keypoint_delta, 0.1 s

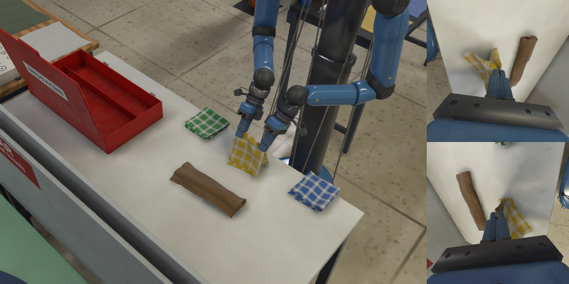R 132 1190 1186, -34 84 -43, 57 54 62, 4. L 213 1187 1116, -45 83 -32, -57 -54 -62, 2. Base. Camera 1305, 2 72 69, 100 -3 0

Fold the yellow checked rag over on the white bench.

R499479498514516516510508512 L498479498515516516511508512 B500500500
